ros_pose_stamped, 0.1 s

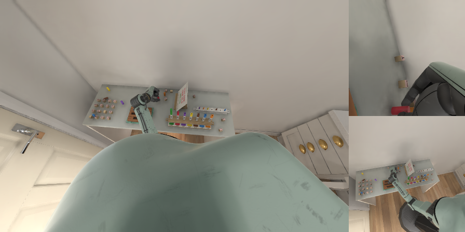R 617 -228 37, -11 -57 -82, 94 -33 10, 1, tips 19 41 148, 22 69 149, 8 53 84, -13 48 75. Base. Head -33 62. Camera 84 -35 775, 39 -25 -88, -54 -84 0
pose: {position: {x: 0.6173, y: -0.2276, z: 0.0368}, orientation: {x: 0.785, y: 0.539, z: -0.216, w: 0.214}}
gripper: {position: 0.0012}
thumb: {thumb_x: 0.0192, thumb_y: 0.0406, thumb_z: 0.1480}
index: {index_x: 0.0219, index_y: 0.0691, index_z: 0.1493}
middle: {middle_x: 0.0083, middle_y: 0.0526, middle_z: 0.0845}
ring: {ring_x: -0.0134, ring_y: 0.0484, ring_z: 0.0746}
base: {forward: 0.0000, left: 0.0000, turn_left: 0.000}
head: {pan: -0.576, tilt: 1.084}

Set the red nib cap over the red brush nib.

pose: {position: {x: 0.6081, y: -0.2351, z: 0.0714}, orientation: {x: 0.802, y: 0.514, z: -0.222, w: 0.208}}
gripper: {position: 0.0000}
thumb: {thumb_x: 0.0206, thumb_y: 0.0516, thumb_z: 0.1450}
index: {index_x: 0.0233, index_y: 0.0606, index_z: 0.1463}
middle: {middle_x: 0.0083, middle_y: 0.0526, middle_z: 0.0804}
ring: {ring_x: -0.0134, ring_y: 0.0489, ring_z: 0.0716}
